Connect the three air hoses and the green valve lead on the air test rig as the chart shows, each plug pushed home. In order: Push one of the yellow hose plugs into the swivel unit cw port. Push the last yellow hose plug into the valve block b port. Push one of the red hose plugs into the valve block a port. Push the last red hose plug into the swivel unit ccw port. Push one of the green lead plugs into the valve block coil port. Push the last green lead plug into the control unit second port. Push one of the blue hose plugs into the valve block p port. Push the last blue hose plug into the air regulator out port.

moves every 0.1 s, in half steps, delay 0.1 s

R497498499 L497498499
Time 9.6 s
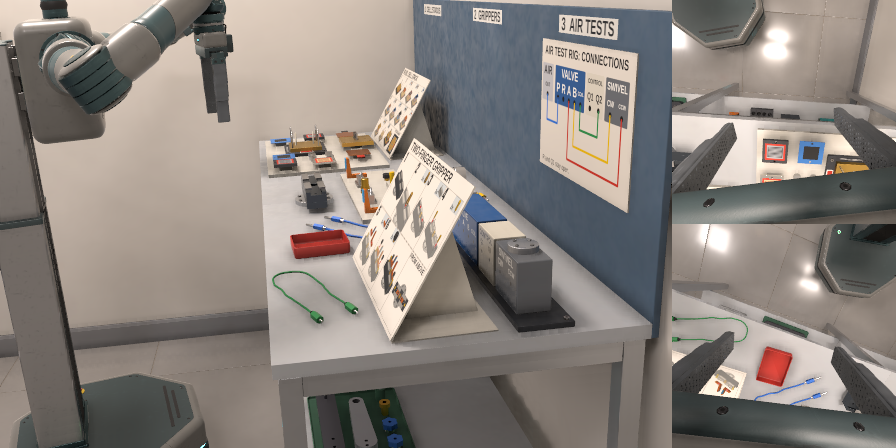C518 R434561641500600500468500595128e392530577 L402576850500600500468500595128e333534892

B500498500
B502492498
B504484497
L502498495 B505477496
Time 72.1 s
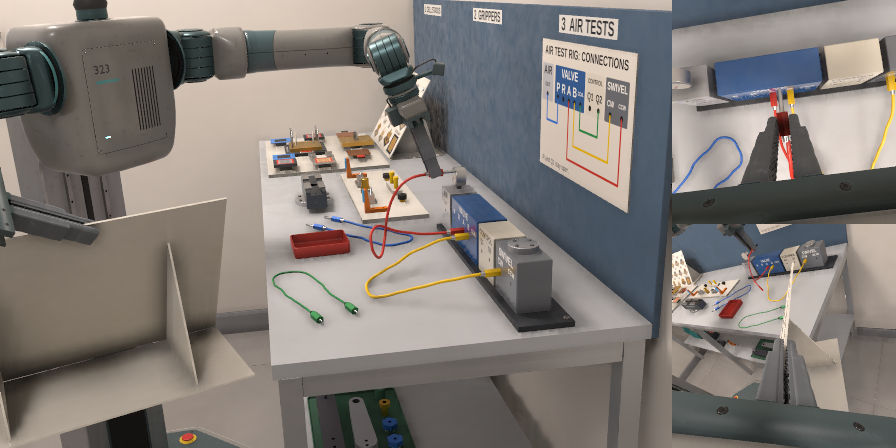C518 R416571481561549562539550423003e303530484 L547596622533594505512501401015e520533704

L506542366
L514542367498502501500
L519546369
L522546370
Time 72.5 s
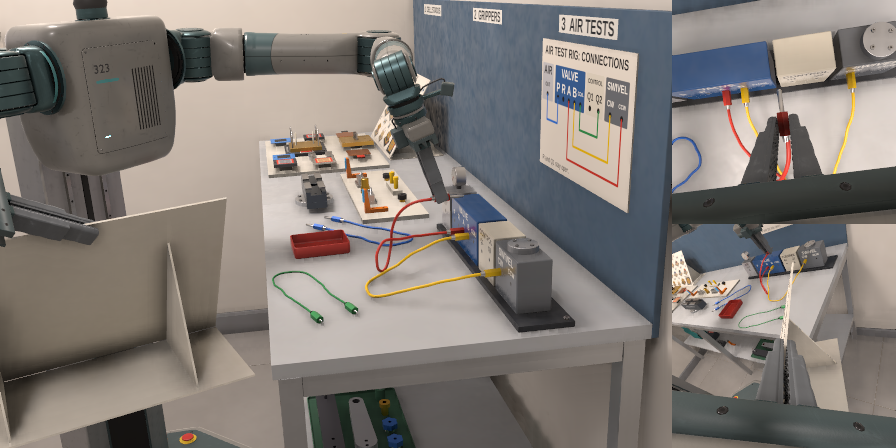C518 R416571481561549562539550423003e303530484 L548603599532595505512501401015e523537681

L523546369
L526546370
L526546370
L526550374
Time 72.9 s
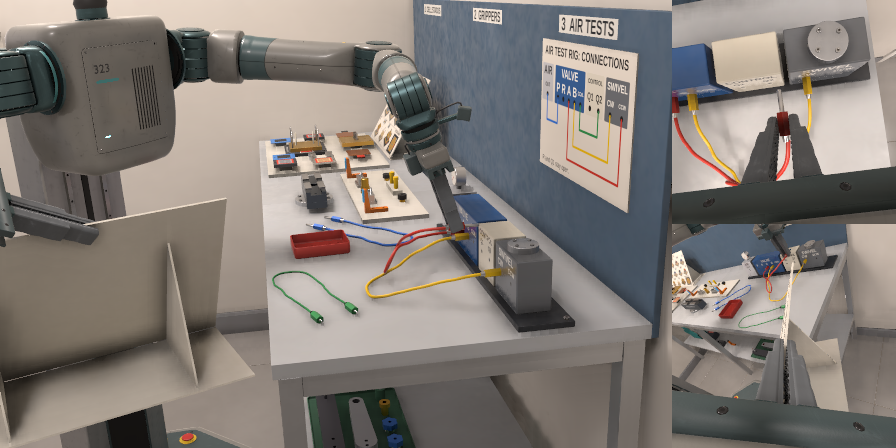C518 R416571481561549562539550423003e303530484 L552611577531595505512501401015e520541659

L525556390
L526560412
L522558445
L519550475
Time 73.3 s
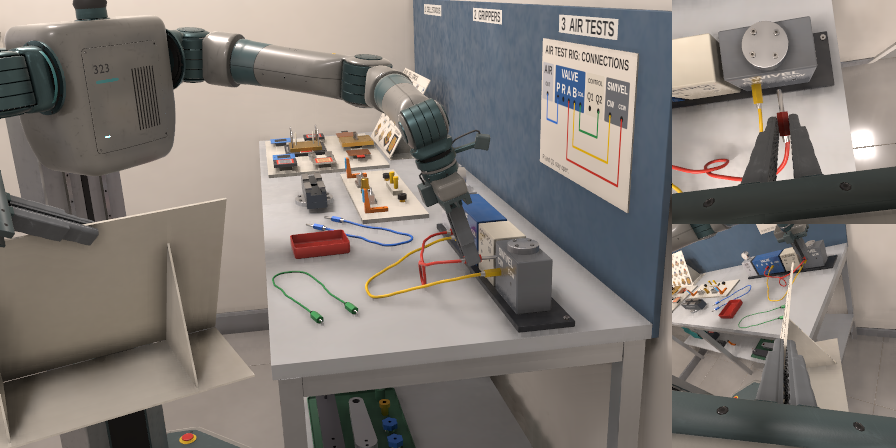C518 R416571480561549562539550423003e302530484 L556620557531595505511501401015e512546637

L513532494
hold
hold
hold
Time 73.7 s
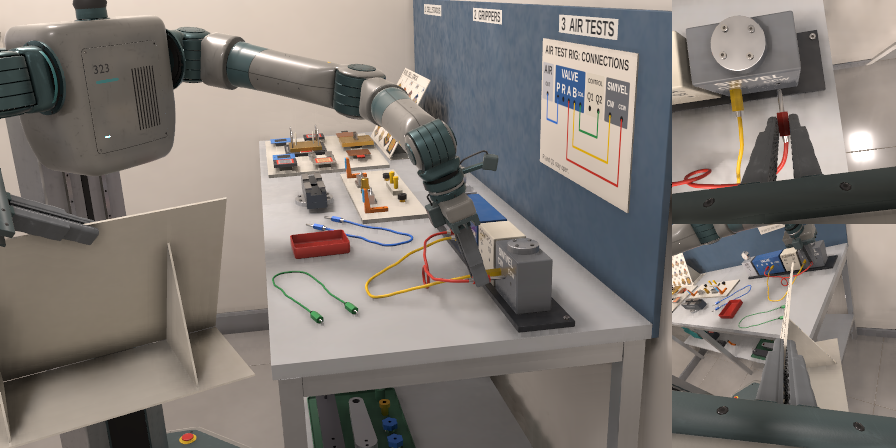C518 R416570481561549562539550423003e302530484 L558627554532595504511500401015e509550631

hold
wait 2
L499498507
hold
hold
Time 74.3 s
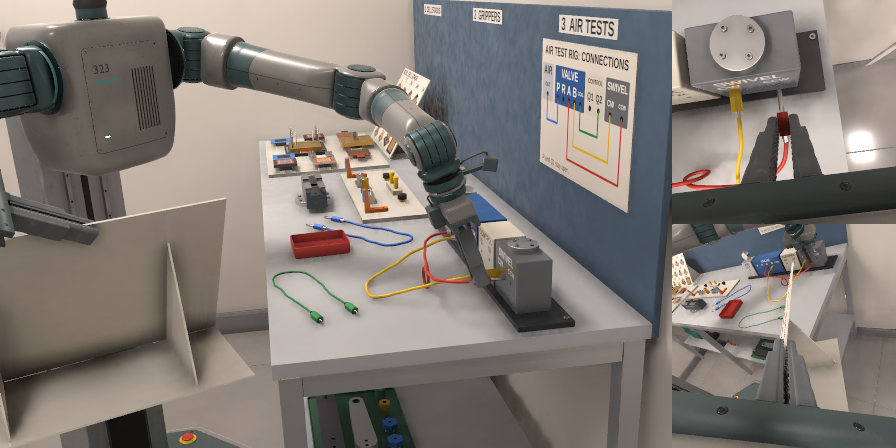C518 R416571481561549562539550423003e302530484 L558628554532595504511500401015e509550632

L498498505500498500500
hold
L499498503
hold
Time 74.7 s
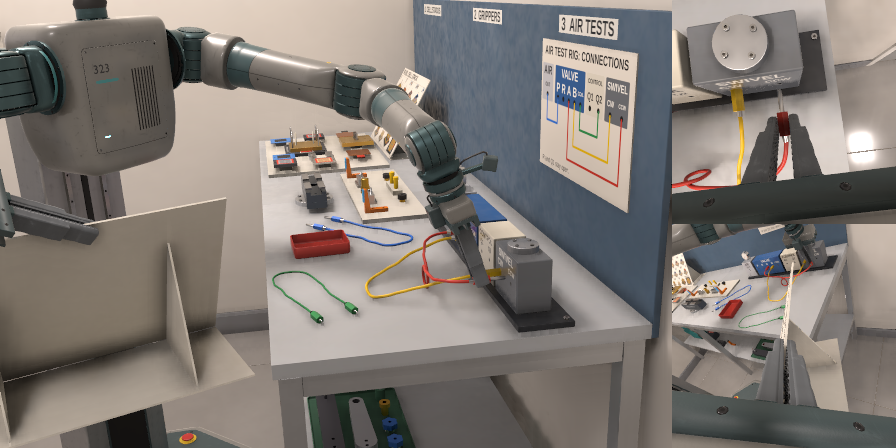C518 R416571481561549562539550423003e302530484 L558628554532595504512500401015e509550632

hold
L504510503498502501500
L511520504
L516520506
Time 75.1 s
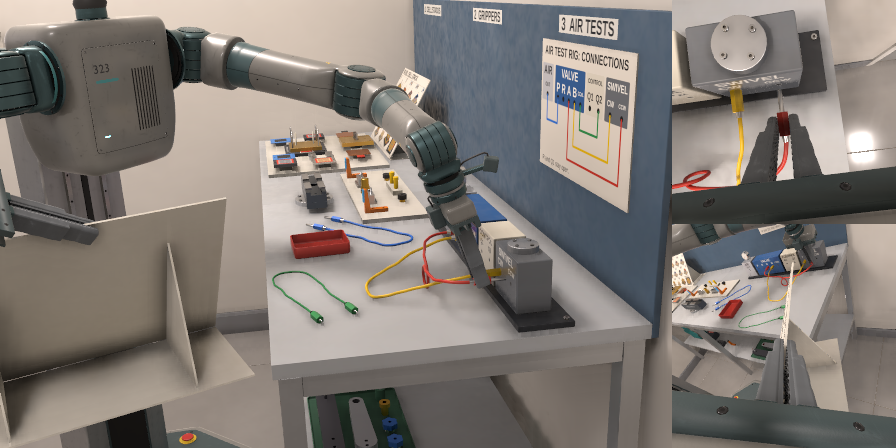C518 R416571481561549562539550423003e302530484 L559628554532595504511500401015e509550631

L520512506
L525502506
L528500507
L534498506
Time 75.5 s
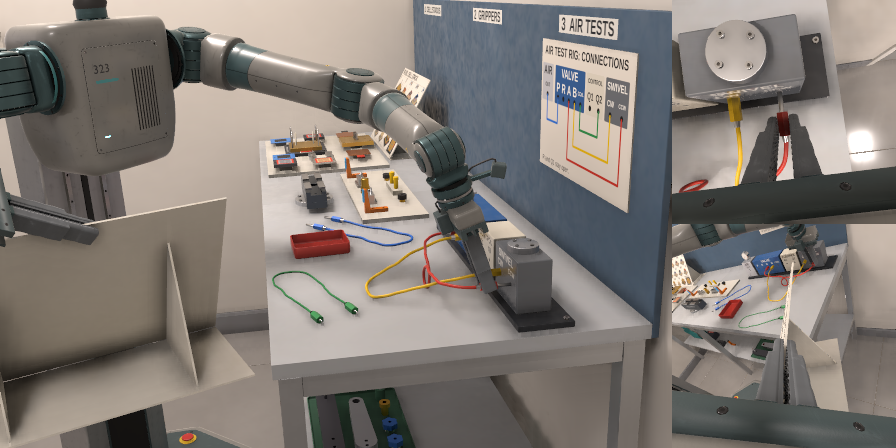C518 R416570481561549562539550423003e302530484 L562631554531595504511500401015e508552630

L534500506
L537500507
L535500508
L532500507
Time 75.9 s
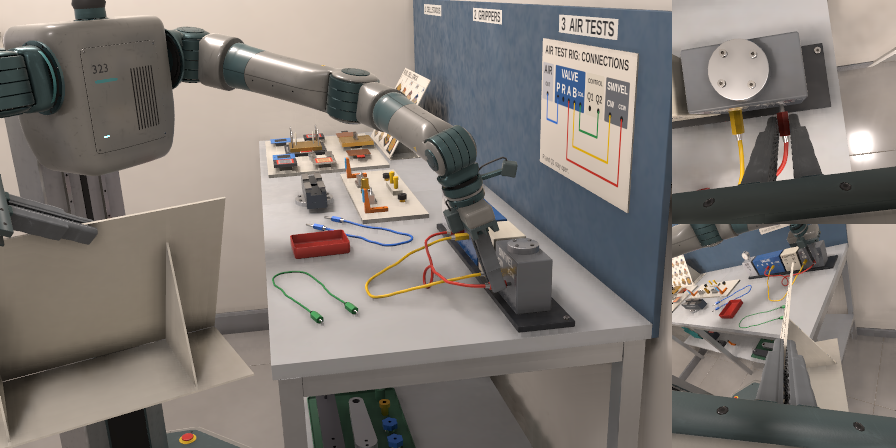C518 R416570481561549562539550423003e303529484 L566631555530595504511501401015e506551627

hold
L515500504
L506500504
L499500503
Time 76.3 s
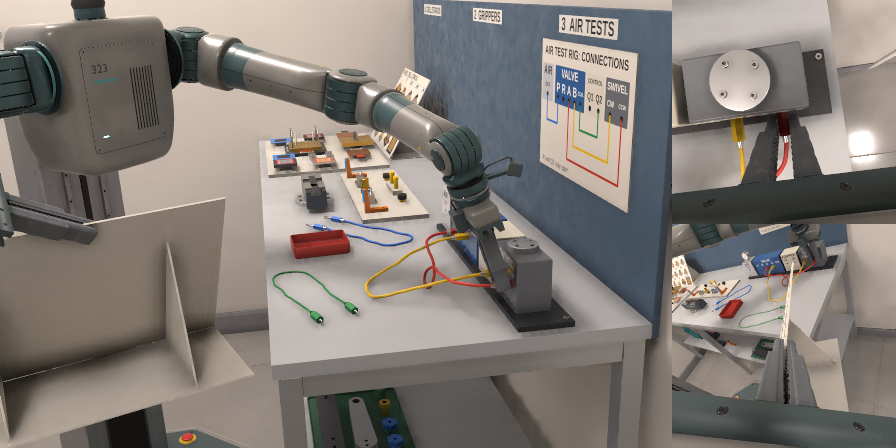C518 R416570481561549562539550423003e303529484 L568631555531595504511501401015e505551625

L495500503
hold
hold
L495498503
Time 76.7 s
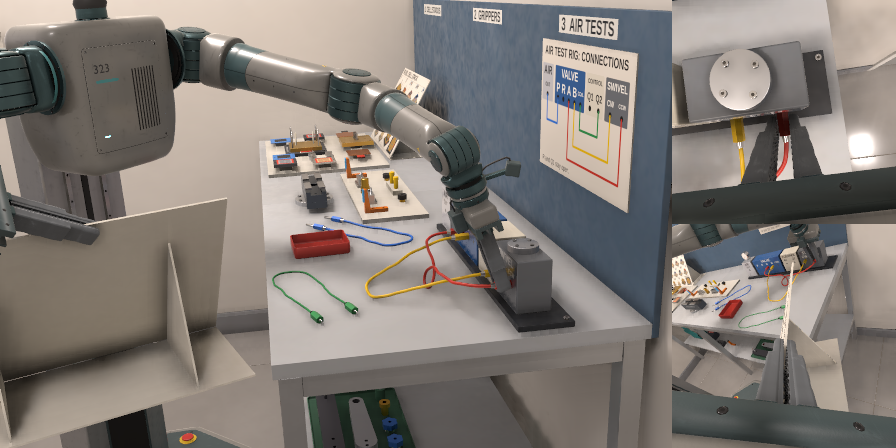C518 R416571481561549562539550423003e303530484 L568631555532595504511500401015e506551627

hold
hold
hold
L495498503498502501519
hold
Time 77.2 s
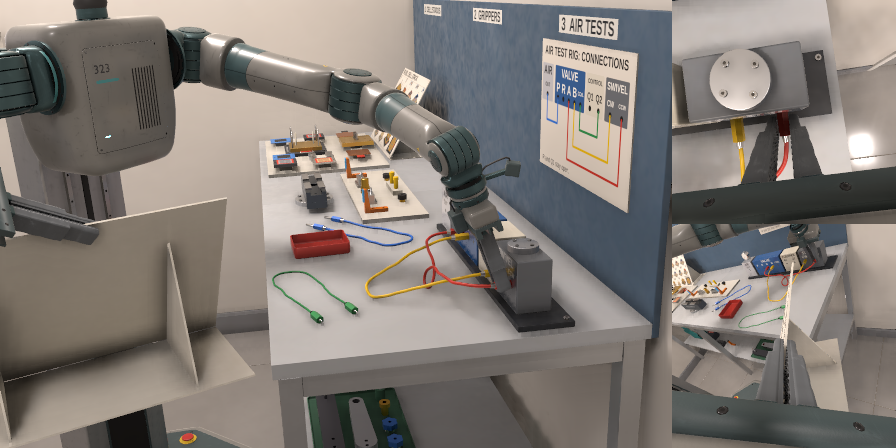C518 R416571481561549562539550423003e302530484 L568631555532595503511500401032e507551627

hold
L497498504500500500500
L495490504
L491474504
L478456504500504500500
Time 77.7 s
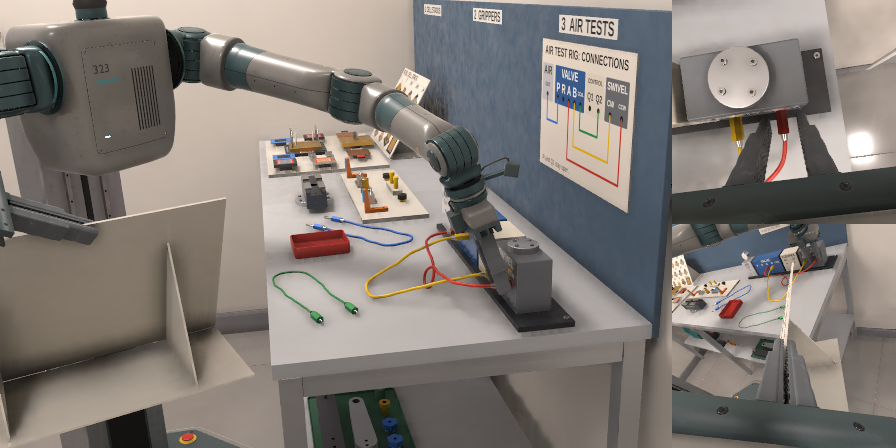C518 R416570481561549562539550423003e302530484 L568631555532595503510500401034e507551628

L458444509499514498500
L434448516500526496500
L414468524499540494500
L398486529499550494500
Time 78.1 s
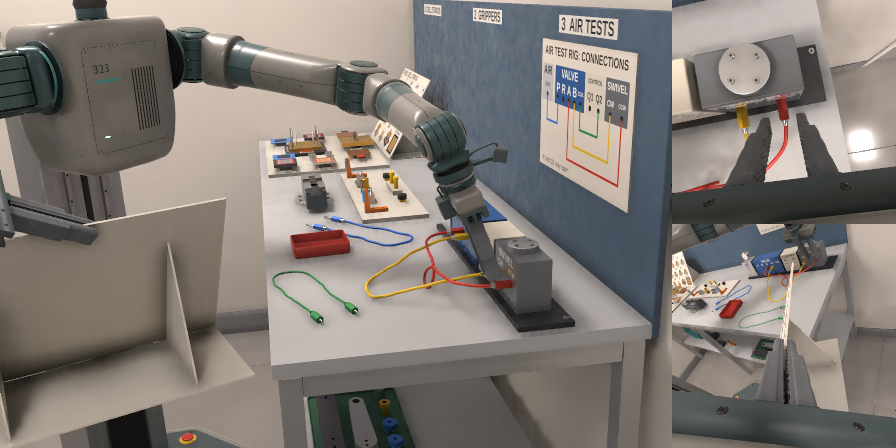C518 R416571480561549562539550423003e302530484 L562623555533594501504500400034e511548635

L387500532499558494500
L380506531498562492500
L374508534498566492500e522502583
L372510533497566493500e518500574
